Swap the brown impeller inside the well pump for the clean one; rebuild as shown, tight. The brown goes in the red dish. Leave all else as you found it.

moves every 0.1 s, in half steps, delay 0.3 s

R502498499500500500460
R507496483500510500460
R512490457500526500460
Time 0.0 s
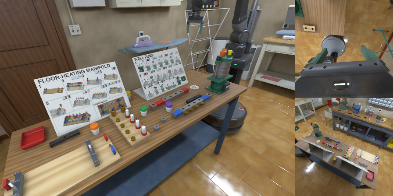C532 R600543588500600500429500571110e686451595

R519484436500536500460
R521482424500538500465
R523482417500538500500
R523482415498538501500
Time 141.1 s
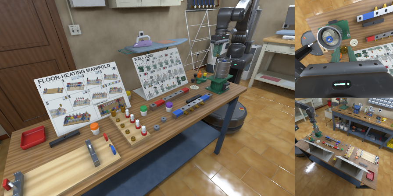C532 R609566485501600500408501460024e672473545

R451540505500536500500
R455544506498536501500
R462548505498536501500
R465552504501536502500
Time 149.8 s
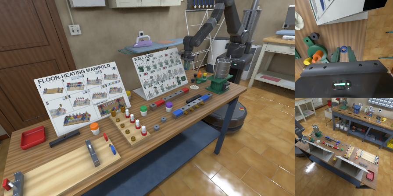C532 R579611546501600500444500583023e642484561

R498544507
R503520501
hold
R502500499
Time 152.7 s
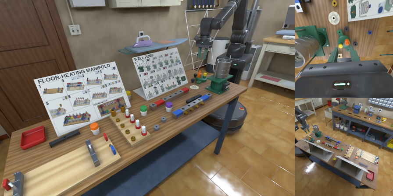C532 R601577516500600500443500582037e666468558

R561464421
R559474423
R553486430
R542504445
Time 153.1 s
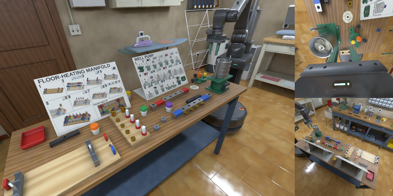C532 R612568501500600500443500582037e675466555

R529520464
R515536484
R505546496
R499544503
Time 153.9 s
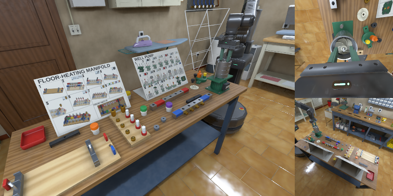C532 R625575484500600500443500582037e679471544

hold
R501498504500500500463
hold
R501498502
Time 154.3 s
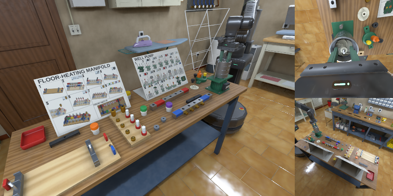C532 R625577484500600500443500582037e678471543

hold
hold
hold
hold
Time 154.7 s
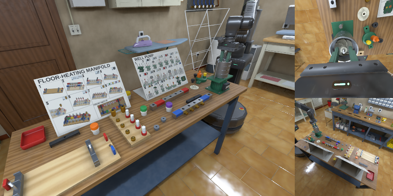C532 R625577484500600500443500582022e678471543

hold
R501472502
R501444502
R499426504
R497426510
R487444522
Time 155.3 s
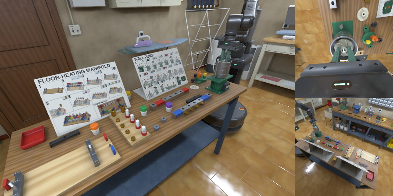C532 R625575484500600500443500582021e678471544

R473468537
R458496555
R451520569
R446540573
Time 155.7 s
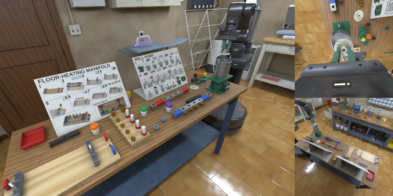C532 R623560487500600500443500582021e680467550

R446552573
R449564570
R452570566
R455572563
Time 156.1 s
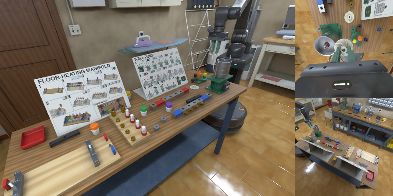C532 R611566501501600500443500582021e676466554

R455572563
R455574563
R454574561
R456574561
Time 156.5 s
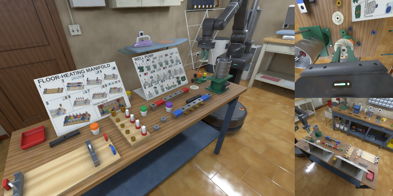C532 R601581515501600500443500582021e666469556

R457576558
R463582552
R471588543
R480588528
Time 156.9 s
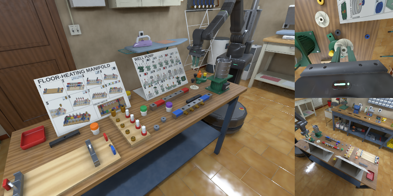C532 R591598528501600500443500582021e655476556

R487584517
R496566508
R501544502
R503520501
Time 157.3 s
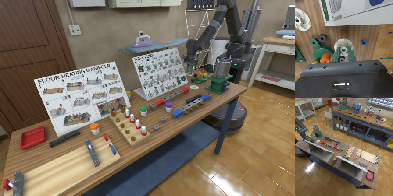C532 R585617536501600500443500582021e643487555

hold
hold
R502500499498500501514
hold
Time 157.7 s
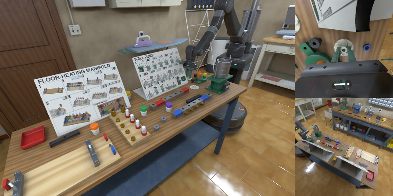C532 R584626537500600500443500582021e638493553

hold
hold
hold
hold
R501484502
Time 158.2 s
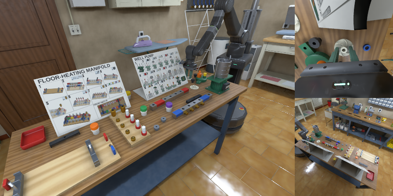C532 R584626537500600500443500582035e638493553

R501458502
R504432499
R507416495
R512408487502500499540
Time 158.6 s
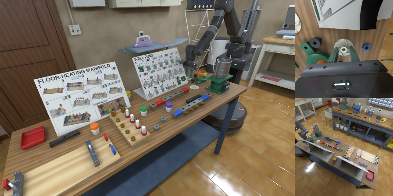C532 R584624537500600500443500582035e638493553

R523406475502500499540
R534410460500500500540
R541418449500500500540
R547424441500500500540
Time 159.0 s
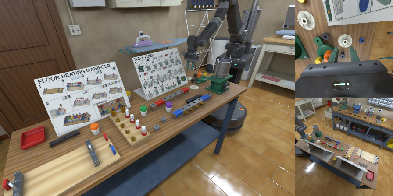C532 R586605535500600500443500582035e646483557

R550428437500500500540
R552430437500500500533
R552430437
R552432437
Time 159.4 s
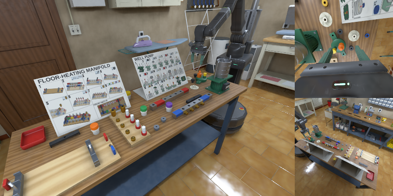C532 R595588523500600500443500582075e658473557

R551432435
R552438432
R555444429
R559454428
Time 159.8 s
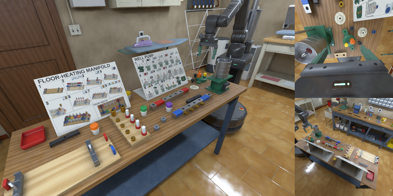C532 R606573509499600500443499582107e669468556

R559466428
R550484437
R538502452
R524524472
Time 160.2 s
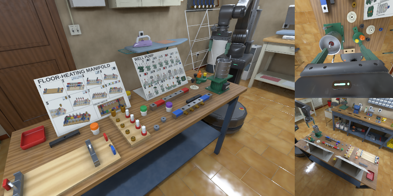C532 R618562493499600500443499582107e677466553

R511546490
R502556499
R501556502
R501548502
